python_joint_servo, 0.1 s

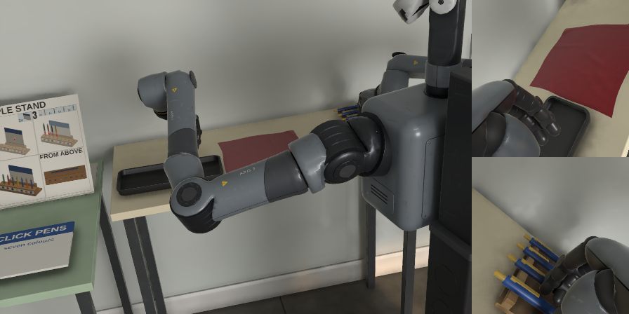R joints 43 66 -45 107 -149 64 -114, 628 -219 826, 26 -4 -96, 95 -18 26, 22, tips 17 28 123, 25 66 125, 6 66 125, -13 40 67. L joints 20 70 3 105 88 -86 -21, 545 391 942, -5 6 -100, -72 69 8, 30, tips 17 -23 124, 26 -70 125, 6 -70 125, -13 -40 66. Torso joints 546. Base. Camera -762 717 1622, 83 -29 -48, -38 -92 -11
right.servo_j([0.758, 1.156, -0.779, 1.862, -2.608, 1.121, -1.995])
right.gripper.move(0.022)
right.move_thumb(0.017, 0.028, 0.123)
right.move_index(0.025, 0.066, 0.125)
right.move_middle(0.006, 0.066, 0.125)
right.move_ring(-0.013, 0.040, 0.067)
left.servo_j([0.351, 1.213, 0.053, 1.824, 1.542, -1.501, -0.374])
left.gripper.move(0.030)
left.move_thumb(0.017, -0.023, 0.124)
left.move_index(0.026, -0.070, 0.125)
left.move_middle(0.006, -0.070, 0.125)
left.move_ring(-0.013, -0.040, 0.066)
torso.move(0.546)
base.move(0.000, 0.000, 0.000)

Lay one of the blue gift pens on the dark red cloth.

right.servo_j([0.758, 1.155, -0.780, 1.860, -2.608, 1.120, -1.995])
right.gripper.move(0.015)
right.move_thumb(0.017, 0.032, 0.123)
right.move_index(0.025, 0.062, 0.125)
right.move_middle(0.006, 0.062, 0.125)
left.servo_j([0.349, 1.214, 0.055, 1.824, 1.542, -1.502, -0.375])
left.move_thumb(0.017, -0.024, 0.124)
left.move_index(0.025, -0.070, 0.125)
